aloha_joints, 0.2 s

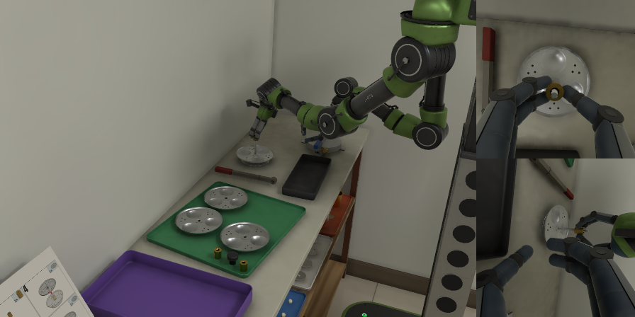R joints 12 -13 125 11 -99 -35, 493 -215 138, 75 37 -55, 50 24 84, 19, tips 0 -39 146, 12 -2 139, -12 -2 139. L joints -32 39 57 28 -62 109, 669 -170 111, 31 1 -95, 0 -100 -1, 12, tips 0 15 146, 12 -13 147, -12 -13 146. Torso joints 706. Base. Camera 6 1626 964, 34 -83 -45, -92 -39 2
[-0.557, 0.676, 0.993, 0.485, -1.088, 1.910, 0.09, 0.000, 0.015, 0.146, 0.012, -0.013, 0.147, -0.012, -0.013, 0.146, 0.207, -0.223, 2.189, 0.185, -1.732, -0.610, 0.15, 0.000, -0.039, 0.146, 0.012, -0.002, 0.139, -0.012, -0.002, 0.139, 0.706, 0.000, 0.000, 0.000]

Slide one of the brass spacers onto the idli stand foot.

[-0.557, 0.686, 0.850, 0.525, -0.969, 1.833, 0.00, 0.000, 0.008, 0.143, 0.012, -0.005, 0.144, -0.012, -0.008, 0.144, 0.207, -0.224, 2.190, 0.185, -1.732, -0.610, 0.16, 0.000, -0.039, 0.146, 0.012, -0.002, 0.139, -0.012, -0.002, 0.139, 0.706, 0.000, 0.000, 0.000]
